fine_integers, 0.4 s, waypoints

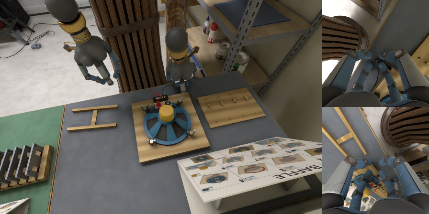R 329 -214 147, 11 13 -99, -7 99 13, 36, tips 0 -28 179, 28 0 179, 0 28 179, -27 0 179. L 395 116 23, -8 21 -98, 40 90 16, 34, tips 0 27 179, 26 0 179, 0 -26 178, -26 2 179. Base. Camera 860 -173 621, -53 18 -83, 39 92 -4
32850,-21421,14738,-995,30203,1987,3577,0,-2753,17894,2762,-10,17908,0,2783,17899,-2739,7,17895,39516,11553,2267,-6029,-29498,-2830,3354,0,2677,17874,2649,-13,17885,12,-2637,17848,-2628,157,17855,0,0,0

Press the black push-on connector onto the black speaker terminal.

32881,-21434,14726,-995,30201,1990,3582,0,-2761,17893,2771,-10,17904,0,2797,17896,-2752,7,17893,39432,11542,2057,-6028,-29468,-2822,3049,0,2381,17877,2349,-13,17885,22,-2427,17843,-2484,-26,17897,-5,3,3
